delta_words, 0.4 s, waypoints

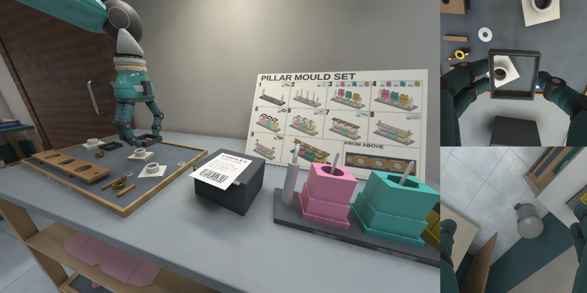R 400 -95 -138, 0 100 0, -42 0 91, 126, tips 0 -75 146, 12 74 147, -12 74 147. L -194 118 365, 0 100 2, 40 -1 92, 48, tips 0 33 145, 12 -33 147, -12 -33 147. Base. Head 40 22. Camera 222, 0 37 93, 100 0 0

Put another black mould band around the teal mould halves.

R away 1 L right 125 up 34 near 79 tipnear 1 ccw 1 close 14t500490498i500508499m500508499 B500500500
